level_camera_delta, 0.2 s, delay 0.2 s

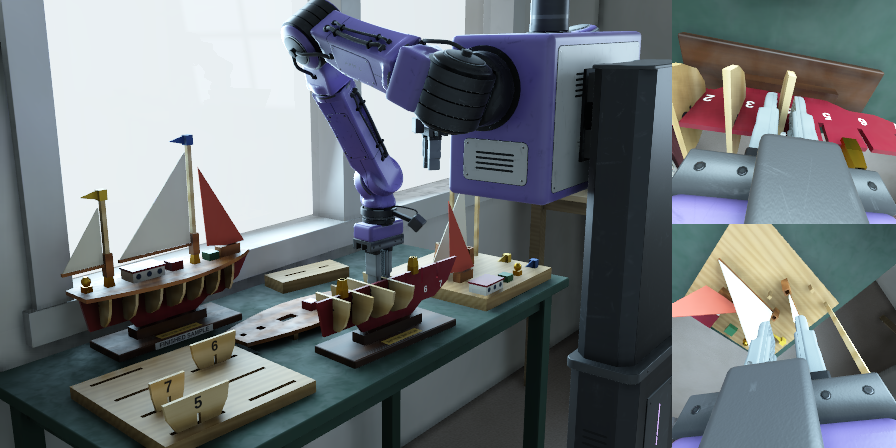R 226 317 1871, 0 100 0, -23 0 97, 24. L 77 483 1471, 0 100 0, 72 0 69, 16. Base. Camera 598, 0 24 97, 100 2 0

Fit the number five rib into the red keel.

R500500500500500500500 L498474499500500500514 B500500500
